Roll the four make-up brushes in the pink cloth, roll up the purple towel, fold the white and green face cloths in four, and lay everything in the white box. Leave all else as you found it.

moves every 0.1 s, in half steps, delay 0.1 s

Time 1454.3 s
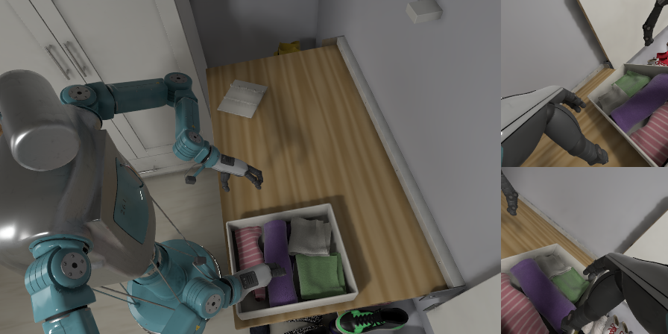C557 R486732312508598521595486528087t515496625i521598626m504598625e416693235 L474732381514598486401514501087t515504624i521403626m504402625e423700458

hold
hold
hold
hold
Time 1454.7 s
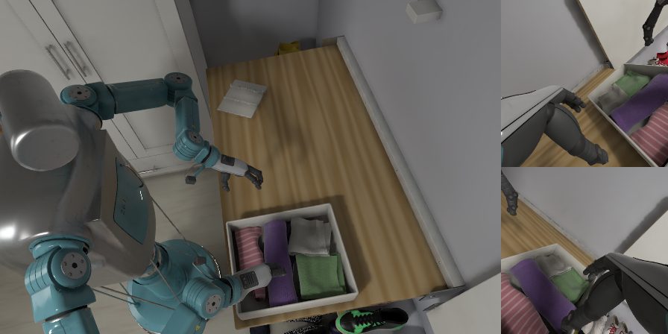C557 R486732312508598521595486528087t515496625i521598626m504598625e416693235 L474732381514598486401514501087t515504624i521403626m504402625e423700458

done
